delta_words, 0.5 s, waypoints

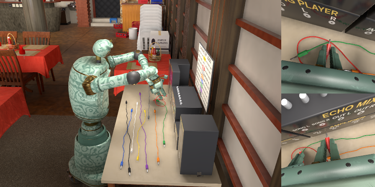R 188 832 1732, 49 87 -5, -11 0 -99, 11. L 178 940 1883, 50 87 -1, -1 0 -100, 11. Base. Camera 1013, 0 43 90, 100 0 0

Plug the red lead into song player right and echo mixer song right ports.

R right 6 down 21 away 2 tipnear 1 ccw 3 close 11 L right 23 down 4 near 5 cw 2 close 11 B500500500
